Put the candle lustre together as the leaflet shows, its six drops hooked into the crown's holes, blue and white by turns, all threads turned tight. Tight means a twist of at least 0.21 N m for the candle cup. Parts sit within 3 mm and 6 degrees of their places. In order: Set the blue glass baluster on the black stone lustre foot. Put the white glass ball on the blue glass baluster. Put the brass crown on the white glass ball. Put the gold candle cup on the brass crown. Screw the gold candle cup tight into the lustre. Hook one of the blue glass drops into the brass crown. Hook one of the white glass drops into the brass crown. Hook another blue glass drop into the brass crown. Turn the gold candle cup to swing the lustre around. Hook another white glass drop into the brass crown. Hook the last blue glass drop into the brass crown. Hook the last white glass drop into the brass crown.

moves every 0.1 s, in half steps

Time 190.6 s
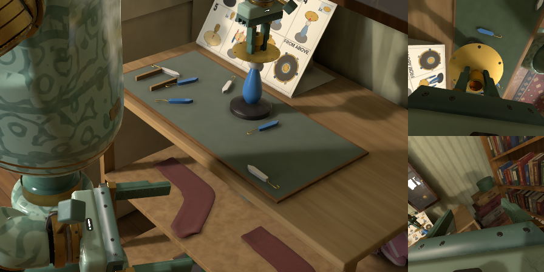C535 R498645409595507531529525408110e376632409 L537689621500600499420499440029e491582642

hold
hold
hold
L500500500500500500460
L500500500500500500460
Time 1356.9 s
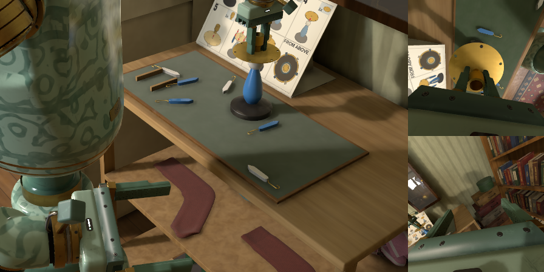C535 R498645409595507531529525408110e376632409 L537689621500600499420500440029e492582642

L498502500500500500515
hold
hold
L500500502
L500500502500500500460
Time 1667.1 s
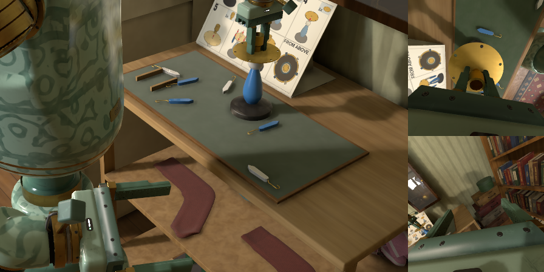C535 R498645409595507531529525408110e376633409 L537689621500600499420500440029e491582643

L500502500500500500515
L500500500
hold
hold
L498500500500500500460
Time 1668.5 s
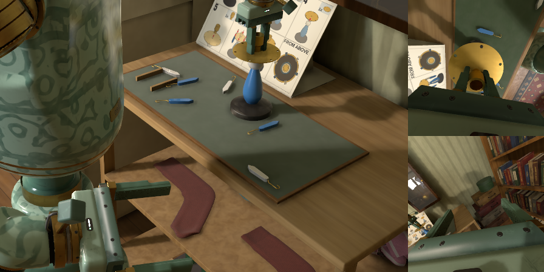C535 R498645409595507531529525408110e376633409 L537689621500600499420500440029e491582642

L500500500
hold
hold
hold
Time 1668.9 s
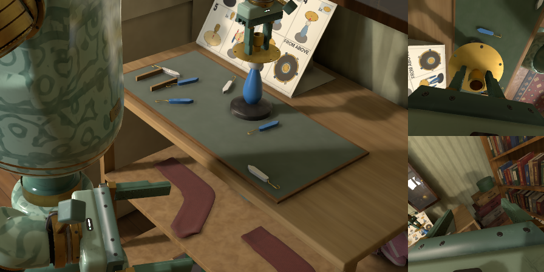C535 R498645409595507531529525408110e376633409 L537689621500600499420500440044e491582642

L500500500500500500460
L500500500500500500460
L498500500500500500471
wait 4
L500502500
hold
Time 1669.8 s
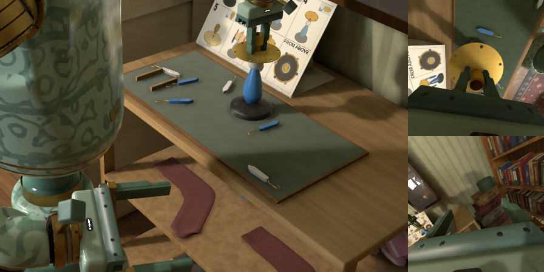C535 R498645409595507531529525408110e376633409 L537689621500600499420500440029e491582642

hold
hold
L498502502500500500515
hold
hold
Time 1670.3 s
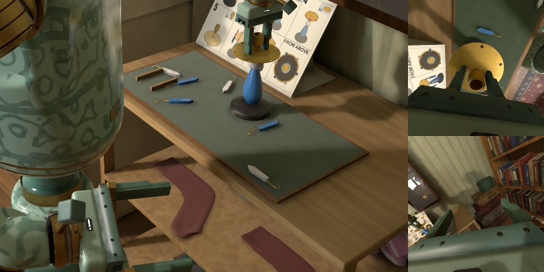C535 R498645409595507531529525408110e376633409 L537689621500600499420500440044e491582643

L500500500
L500500500500500500460
L500500500500500500460
L500500500500500500461
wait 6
L500502500
hold
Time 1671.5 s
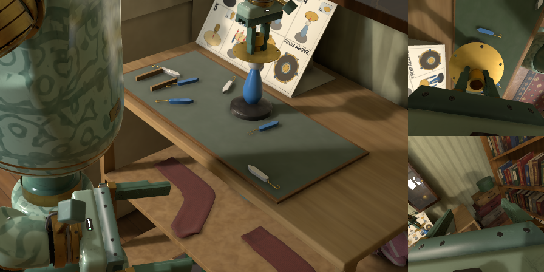C535 R498645409595507531529525408110e376633409 L537689621500600499420500440029e491582642

hold
L500502500500500500515
hold
L500500500
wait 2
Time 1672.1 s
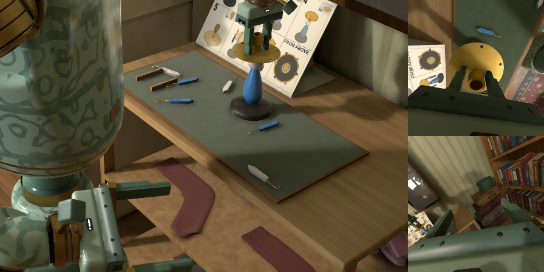C535 R498645409595507531529525408110e376633409 L537689621500600499420500440044e491582642

L500500500500500500460
L500500500500500500460
L500500500500500500460
L500500500498500500490
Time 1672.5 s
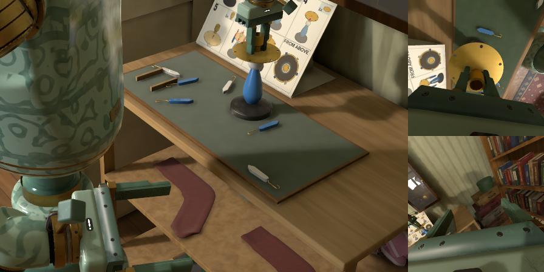C535 R498645409595507531529525408110e376633409 L537689621500600499420500440029e491582642

L500500500498500498490
L500500500500500498490
L500500500500500500500
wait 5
L500502500
hold
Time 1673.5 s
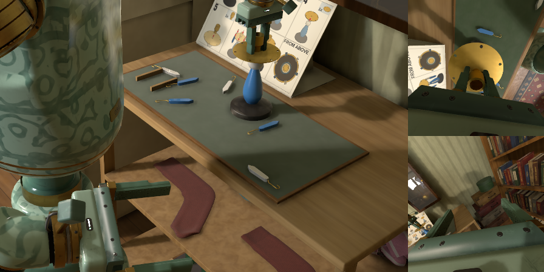C535 R498645409595507531529525408110e376633409 L537689621500600499420500440029e491582643

hold
L500502500500500500515
hold
hold
L500500502
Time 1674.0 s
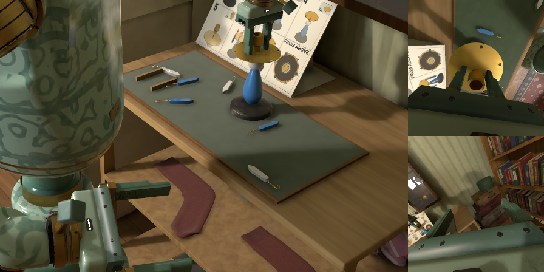C535 R498645409595507531529525408110e376633409 L537689621500600499420500440044e491582643

L500500502500500500460
L500500500500500500460
L500500500500500500471
hold
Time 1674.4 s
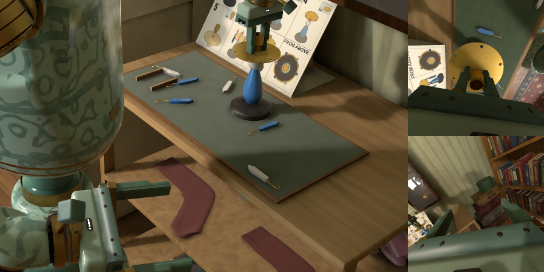C535 R498645409595507531529525408110e376633409 L537689621500600499420500440029e491582643

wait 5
L500502500
hold
hold
L500502500500500500515
hold
hold
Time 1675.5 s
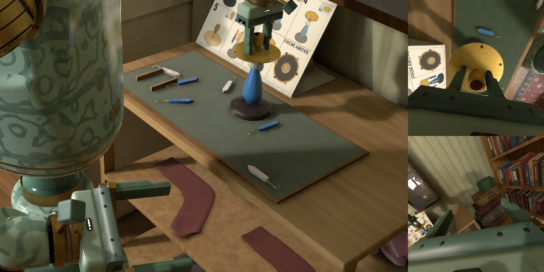C535 R498645409595507531529525408110e376633409 L537689621500600499420500440044e491582642

L498500500
L498500500500500500460
L498500500500500500460
L500500500500500500471
hold
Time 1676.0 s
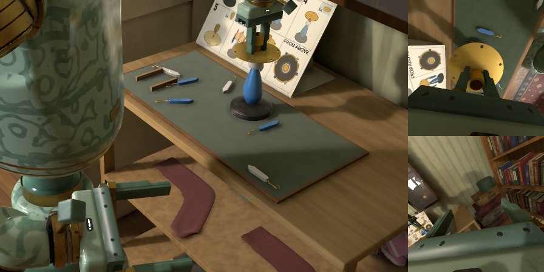C535 R498645409595507531529525408110e376633409 L537689621500600499420500440029e491582643

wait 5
L500502500
hold
hold
L500502500500500500515
hold
L498500500
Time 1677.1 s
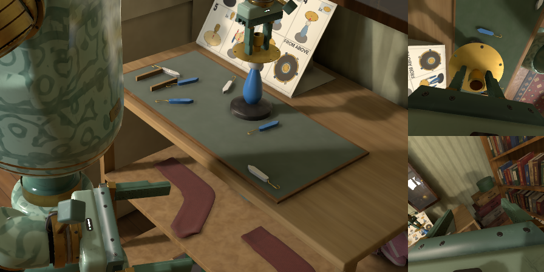C535 R498645409595507531529525408110e376633409 L537689621500600499420500440044e491582642

hold
hold
hold
L500500500500500500460
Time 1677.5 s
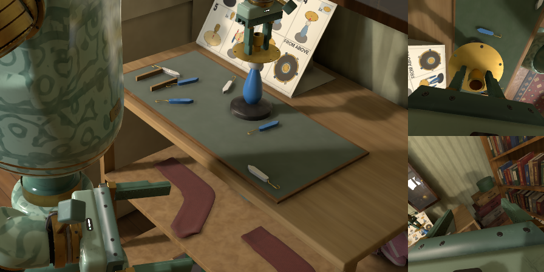C535 R498645409595507531529525408110e376633409 L537689621500600499420500440042e491582642

L500500500500500500460
L500500500500500500471
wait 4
L500502500
hold
hold
L500502500500500500515
hold
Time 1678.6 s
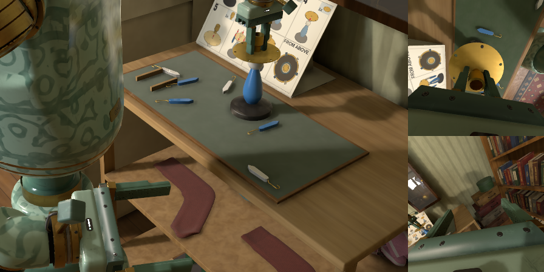C535 R498645409595507531529525408110e376633409 L537689621500600499420500440043e491582642

hold
L498500500
L498500500500500500460
L500500500500500500460
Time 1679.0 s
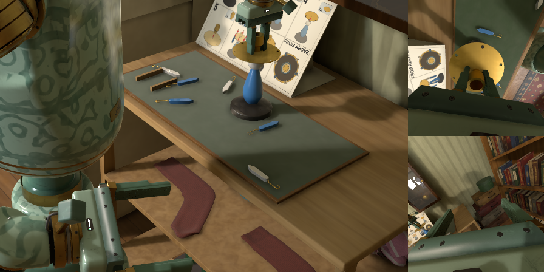C535 R498645409595507531529525408110e376633409 L537689621500600499420500440029e491582642

L500500500500500500471
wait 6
L500502500
hold
hold
L500502500500500500515
hold
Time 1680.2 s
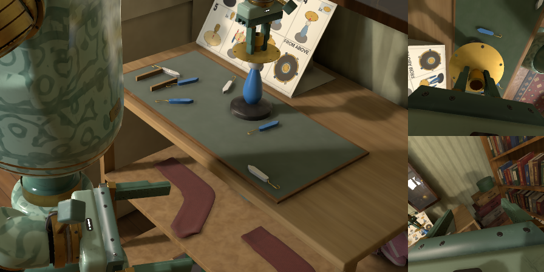C535 R498645409595507531529525408110e376633409 L537689621500600499420500440043e491582642

hold
L498500500
L498500500500500500460
L500500500500500500460
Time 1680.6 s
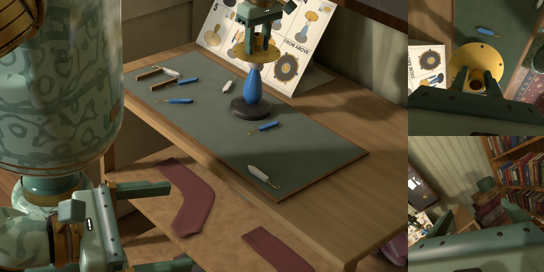C535 R498645409595507531529525408110e376633409 L537689621500600499420500440029e491582642

L500500502500500500461
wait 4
L500502500
hold
hold
L500502500500500500515
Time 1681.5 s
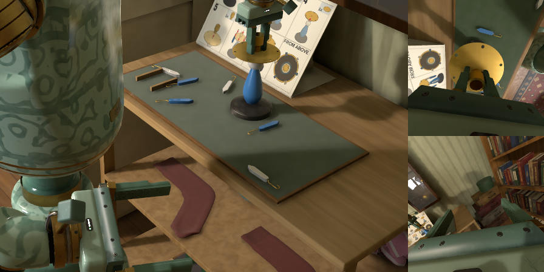C535 R498645409595507531529525408110e376633409 L537689621500600499420500440029e491582642

hold
L500500500
hold
hold
L500500500500500500460
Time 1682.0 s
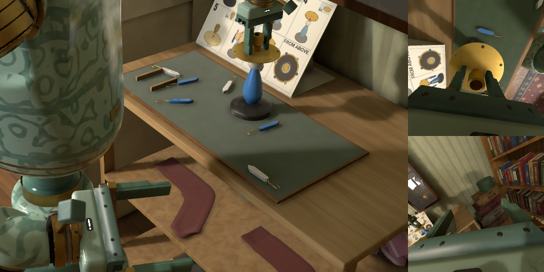C535 R498645409595507531529525408110e376633409 L537689621500600499420500440044e491582642

L500500500500500500460
L500500500500500500467
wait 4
L500502500
hold
hold
L500502500500500500515
hold
L500500500
hold
hold
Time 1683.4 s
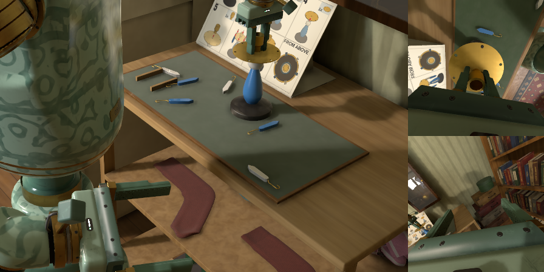C535 R498645409595507531529525408110e376633409 L537689621500600499420500440029e491582642

hold
hold
hold
L498500500500500500460
L498500500500500500460
